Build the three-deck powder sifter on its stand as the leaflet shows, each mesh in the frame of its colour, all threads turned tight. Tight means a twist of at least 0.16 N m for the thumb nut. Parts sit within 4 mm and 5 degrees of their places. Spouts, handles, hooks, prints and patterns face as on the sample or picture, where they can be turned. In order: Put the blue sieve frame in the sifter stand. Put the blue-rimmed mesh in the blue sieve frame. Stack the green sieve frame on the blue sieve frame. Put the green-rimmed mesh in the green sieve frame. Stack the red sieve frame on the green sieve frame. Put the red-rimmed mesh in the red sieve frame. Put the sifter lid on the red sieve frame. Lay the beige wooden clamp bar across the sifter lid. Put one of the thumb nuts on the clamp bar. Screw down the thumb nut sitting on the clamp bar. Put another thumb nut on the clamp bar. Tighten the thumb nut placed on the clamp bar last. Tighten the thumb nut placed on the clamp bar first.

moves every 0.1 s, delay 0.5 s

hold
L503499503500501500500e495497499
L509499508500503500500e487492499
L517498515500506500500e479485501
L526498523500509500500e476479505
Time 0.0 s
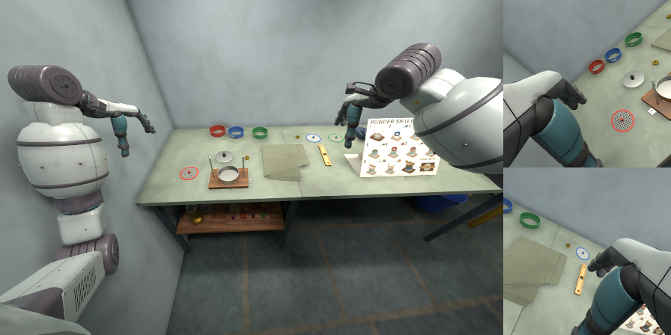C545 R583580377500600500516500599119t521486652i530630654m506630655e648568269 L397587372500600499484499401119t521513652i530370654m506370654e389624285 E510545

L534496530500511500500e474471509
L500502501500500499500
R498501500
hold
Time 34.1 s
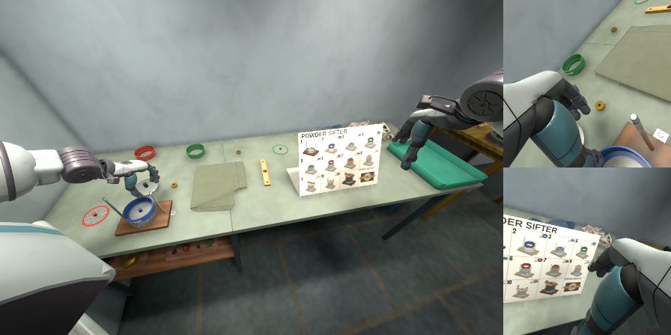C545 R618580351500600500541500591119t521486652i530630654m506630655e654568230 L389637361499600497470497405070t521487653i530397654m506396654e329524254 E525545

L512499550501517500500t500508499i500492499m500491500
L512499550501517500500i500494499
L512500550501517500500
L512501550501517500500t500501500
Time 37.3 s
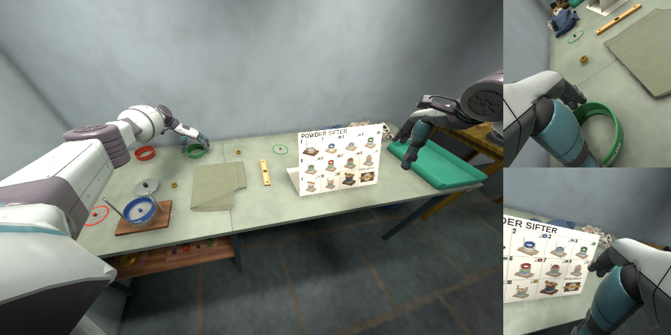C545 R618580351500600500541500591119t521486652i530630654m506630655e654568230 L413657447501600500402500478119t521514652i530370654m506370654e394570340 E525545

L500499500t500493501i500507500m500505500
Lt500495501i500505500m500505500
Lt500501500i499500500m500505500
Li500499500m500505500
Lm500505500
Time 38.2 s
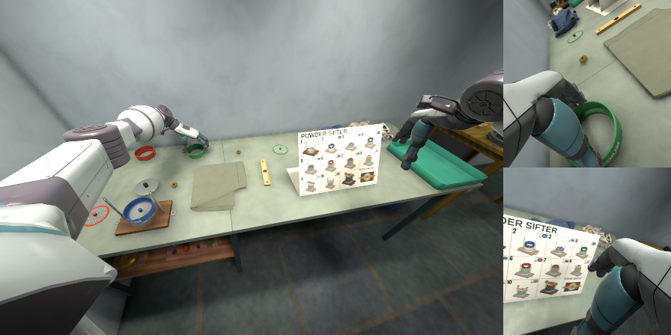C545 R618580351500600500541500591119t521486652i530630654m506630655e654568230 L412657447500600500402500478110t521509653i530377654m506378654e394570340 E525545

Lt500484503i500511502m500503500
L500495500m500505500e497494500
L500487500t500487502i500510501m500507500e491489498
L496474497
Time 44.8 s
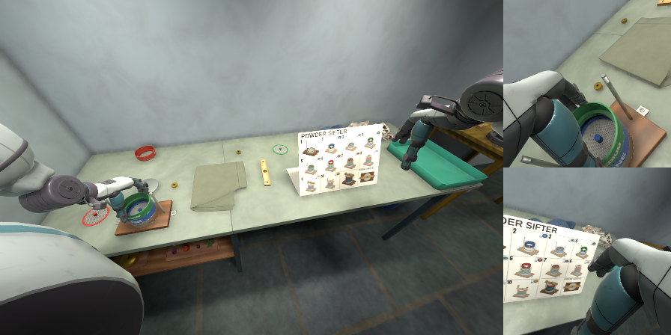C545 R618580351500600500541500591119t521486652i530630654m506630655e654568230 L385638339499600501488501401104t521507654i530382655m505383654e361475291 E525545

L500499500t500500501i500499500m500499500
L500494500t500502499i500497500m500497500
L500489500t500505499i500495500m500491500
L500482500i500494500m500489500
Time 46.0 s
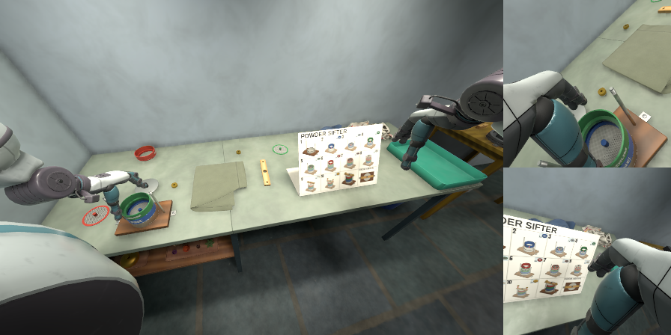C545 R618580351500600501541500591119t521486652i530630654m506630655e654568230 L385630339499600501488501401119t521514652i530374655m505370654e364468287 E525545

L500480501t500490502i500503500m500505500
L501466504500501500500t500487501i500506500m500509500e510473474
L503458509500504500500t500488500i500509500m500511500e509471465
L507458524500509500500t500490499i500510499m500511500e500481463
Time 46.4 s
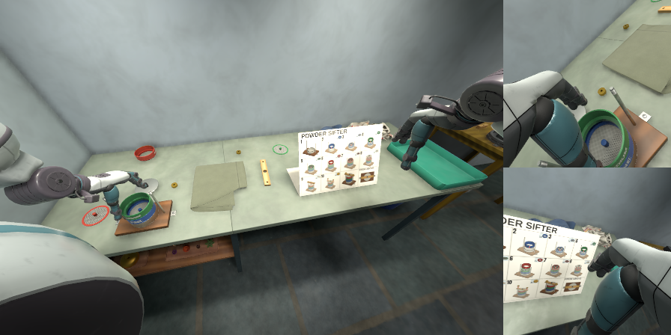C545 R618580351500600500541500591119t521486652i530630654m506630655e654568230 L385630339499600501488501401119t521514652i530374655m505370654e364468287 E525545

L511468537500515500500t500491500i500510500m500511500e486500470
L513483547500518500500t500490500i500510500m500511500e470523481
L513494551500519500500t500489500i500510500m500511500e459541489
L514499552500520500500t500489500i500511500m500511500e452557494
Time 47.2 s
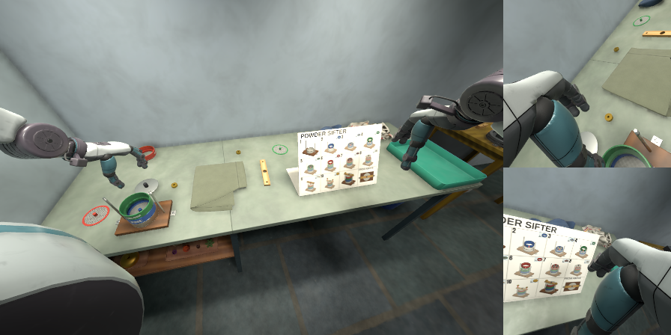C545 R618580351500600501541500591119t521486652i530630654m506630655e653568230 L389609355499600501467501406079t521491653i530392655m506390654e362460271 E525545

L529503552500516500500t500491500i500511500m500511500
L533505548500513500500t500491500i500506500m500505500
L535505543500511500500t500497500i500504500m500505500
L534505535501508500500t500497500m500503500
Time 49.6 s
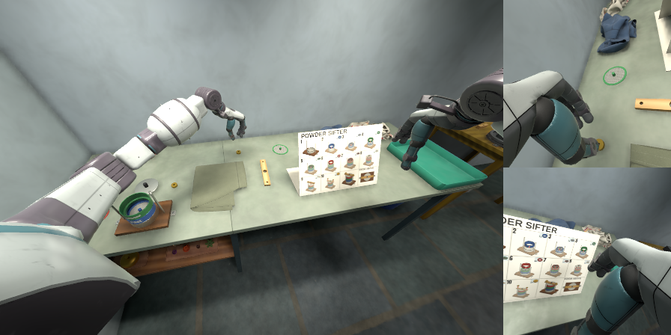C545 R618580351500600500541500591119t521486652i530630654m506630655e654568230 L482625437500600500429500429027t521466653i530418655m506418654e392590331 E525545

L553511524501496500500
L553511524501497500500
L552512524502497500500
L550515524502497500500
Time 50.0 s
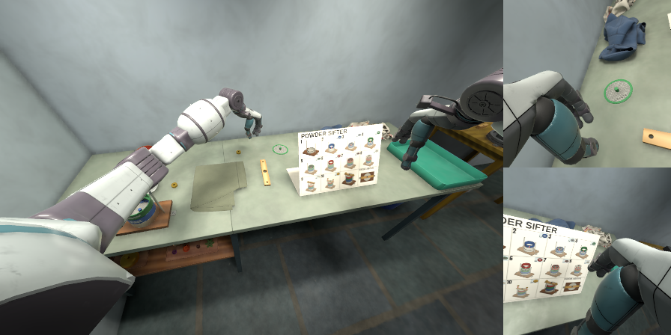C545 R618580351500600500541500591119t521486652i530630654m506630655e654568230 L503629446500600499432499426027t521466653i530418655m506418654e414592339 E525545

L543524521502497500500
L531535516501497500500
L515540510
L505534506
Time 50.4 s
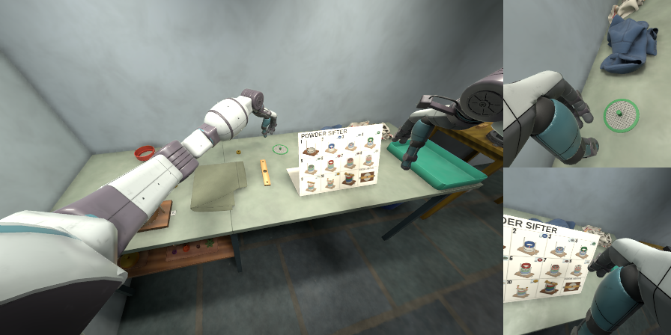C545 R618580351500600500541500591119t521486652i530630654m506630655e654568230 L524633456500600499436499423027t521466653i530418655m506418654e438590345 E525545

L498521503
L497510501
hold
L500500501
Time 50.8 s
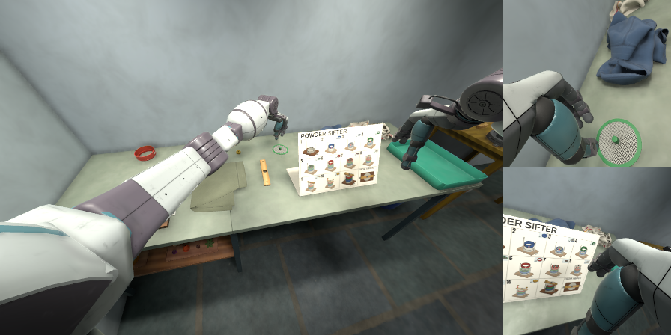C545 R618580351500600500541500591119t521486652i530630654m506630655e653568230 L540644463500600498439498421027t521466653i530418655m506418654e463583347 E525545

hold
hold
hold
hold
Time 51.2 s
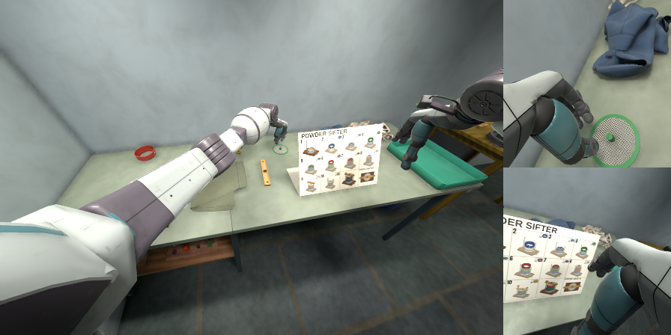C545 R618579351500600500541500591119t521486652i530630654m506630655e654568230 L541651464500600499439500421027t521466653i530418655m506418654e469584346 E525545

L499500500
L499500500
L499500500
hold
hold
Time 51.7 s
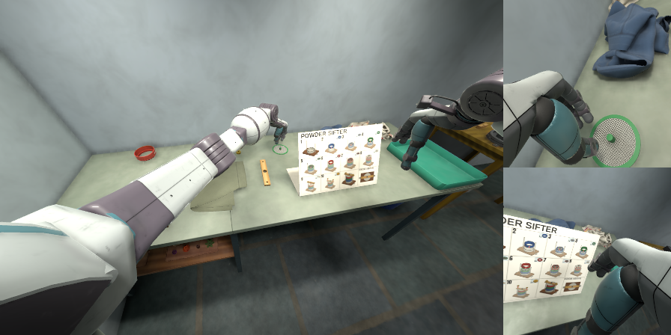C545 R618580351500600500541500591119t521486652i530630654m506630655e654568230 L541652464500600500439500421027t521466653i530418655m506418654e469583346 E525545

L502501495
L504502490
L505503487e484512497
L504501488
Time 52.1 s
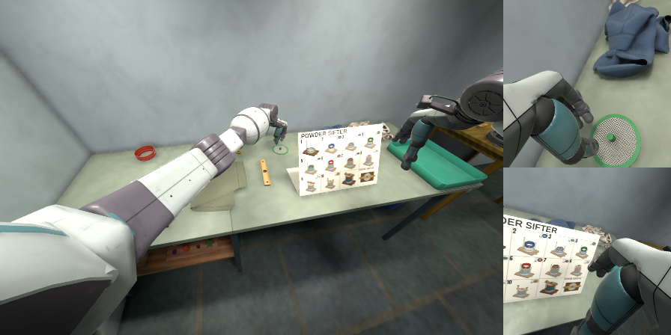C545 R618580351500600500541500591119t521486652i530630654m506630655e654568230 L540652464500600500439500421027t521466653i530418655m506418654e469584346 E525545

L503500491
hold
hold
hold
hold
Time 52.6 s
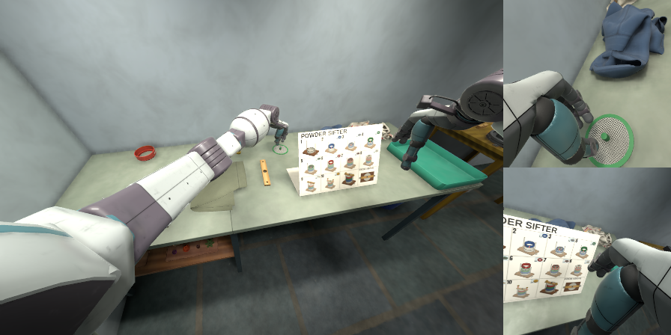C545 R618580351500600500541500591119t521486652i530630654m506630655e654568230 L542652461500600500439500420027t521466653i530418655m506418654e465587345 E525545

L500505500
L500510500
L500516500
L500517501
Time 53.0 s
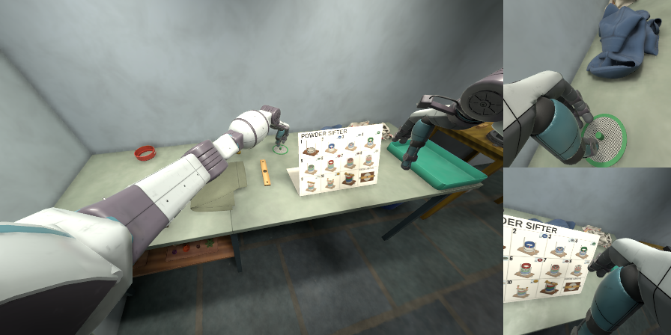C545 R618579351500600500541500591119t521486652i530630654m506630655e654568230 L542652459500600500439500420027t521466653i530418655m506418654e463589345 E525545

L500515500
L500510500
L500505500
hold
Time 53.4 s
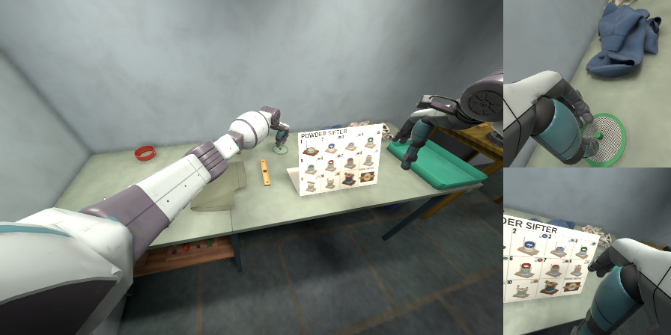C545 R618579351500600500541500591119t521486652i530630654m506630655e654568230 L543654459500600500439500421027t521466653i530418655m506418654e464589345 E525545

L500500500
hold
hold
Lt500497500i500504500m500503500
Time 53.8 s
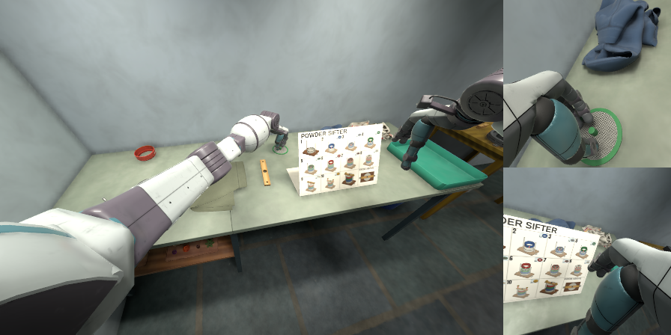C545 R618580351500600500541500591119t521486652i530630654m506630655e654568230 L542660459500600500439500421027t521466653i530418655m506418654e466590344 E525545

Lt500495500i500505500m500505500
Li500506500m500505500
Lt500496500i500506500m500505500
Lt500496500i500506500m500505500
Lt500496500i500506500m500505500
Lt500496500i500506500m500505500
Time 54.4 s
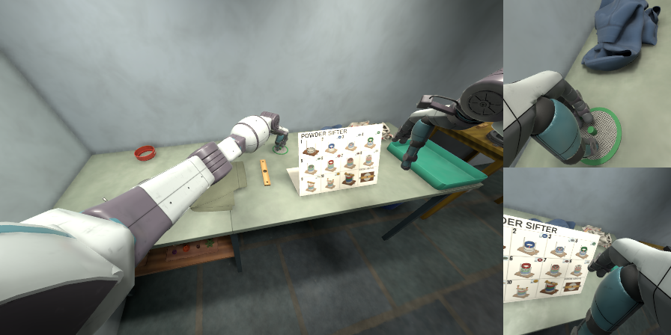C545 R618580351500600500541500591119t521486652i530630654m506630655e654568230 L542660459500600500439500421026t521465653i530419655m506419654e466590344 E525545

Lt500496500m500505500
Lt500501500i500501499m500505500
Lm500505500
Lt500496499i500505499m500500499
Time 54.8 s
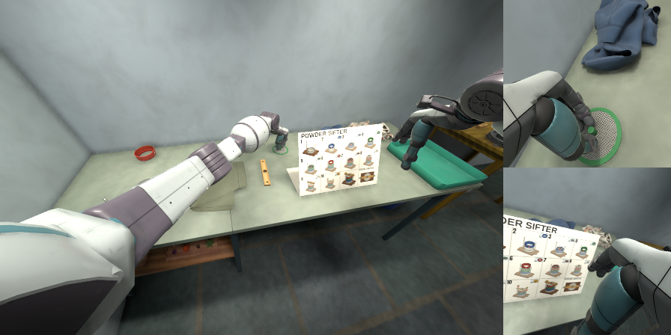C545 R618580351500600500541500591119t521486652i530630654m506630655e654568230 L542660459500600500439500421014t522460653i530426655m506425655e466590344 E525545

Lt501491498i500507499m500500499
Lt501488497i499509498m500500499
Lt501488497
L500496500i499509497m500502499
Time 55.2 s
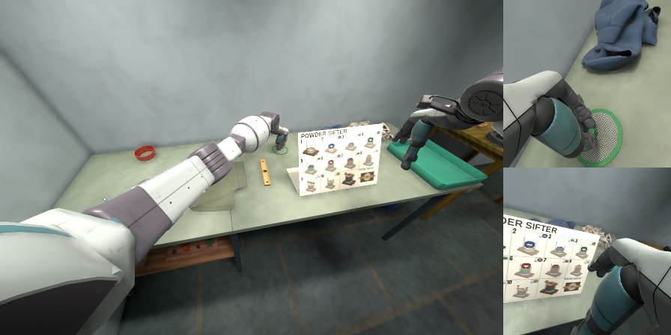C545 R618580351500600500541500591119t521486652i530630654m506630655e654568230 L542660459500600500439500421007t522458654i530429656m506431655e466590344 E525545

L500487500
L496474498500499500500
L490462493t501498500i500503499m500500501
L479460485500498500500t501497500i500503499
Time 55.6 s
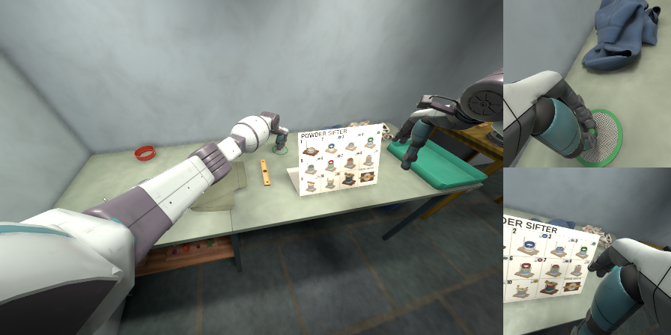C545 R618580351500600500541500591119t521486652i530630654m506630655e654568230 L542660459500600500439500421005t521457653i530431655m506433654e466590344 E525545

L469466477500498500500t501496499i500504499m500501500
L474483481t501494498i500506498m500502499e456509496
L488495491t501494498
L500500499
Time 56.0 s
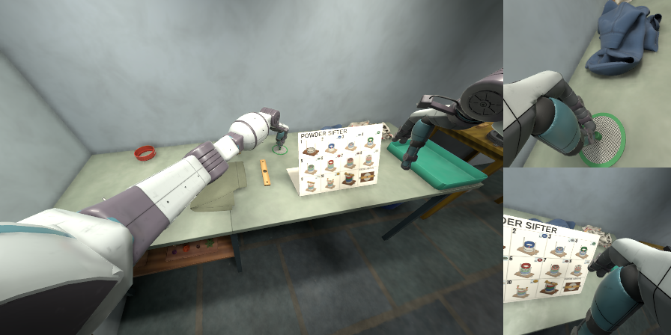C545 R618580351500600500541500591119t521486652i530630654m506630655e654568230 L541653458500600500440500420000t521450652i529436654m506434653e463590344 E525545

Lt501495498i500505498
Lt500501500i500502500m500499501
Li500501500
hold
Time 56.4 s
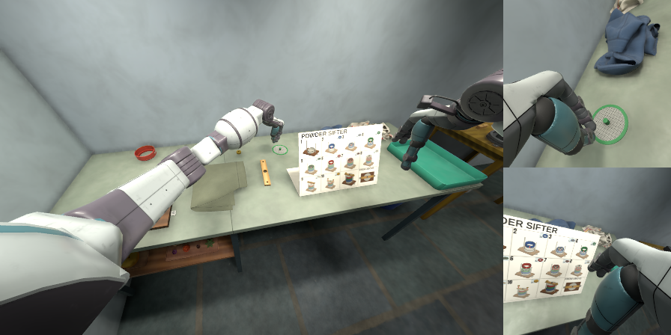C545 R618579351500600501541500591119t521486652i530630654m506630655e654568230 L532642451500600501442501419000t521450652i530436654m506435653e444594344 E525545

hold
Lt501498500i500502499
Lt501496499i500504499
L503500502t501498499i500501499m500498500
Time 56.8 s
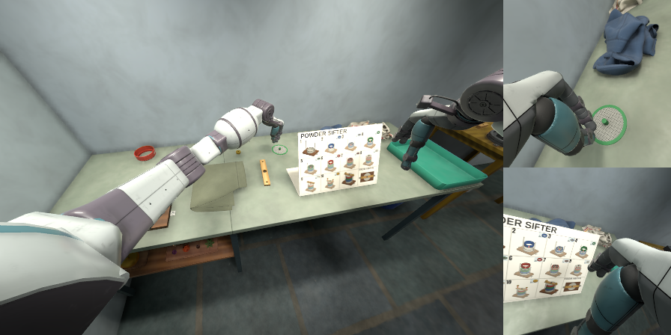C545 R618580351500600500541500591119t521486652i530630654m506630655e653568230 L532642451500600500442500419000t521451652i530436655m506435653e443594344 E525545

L507499505t501506500i500492500m500491500
L516498511t500513501i500484501m500485501
L525500516t500514502i500481502m500486501
L524510516t500510501i500489501
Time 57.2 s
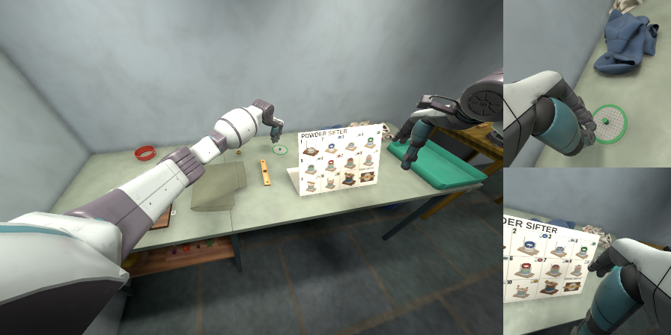C545 R618580351500600500541500591119t521486652i530630654m506630655e654568230 L532642451500600500442500419000t521452652i530436654m506435654e443594344 E525545

L516523511i500496499
L506527505
L502522502
L499512501
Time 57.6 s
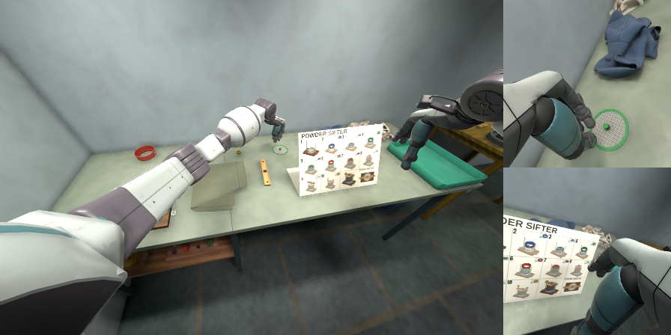C545 R618579351500600500541500591119t521486652i530630654m506630655e654568230 L537642454500600500442500419013t521459653i530426655m506424654e448592345 E525545

hold
hold
hold
hold
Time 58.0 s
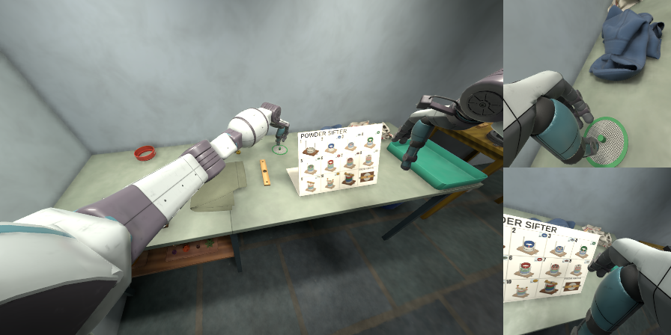C545 R618580351500600500541500591119t521486652i530630654m506630655e653568230 L542650458500600500442499419026t522466653i530419654m506419655e460589345 E525545

hold
L500505499
L500510499
L500516499
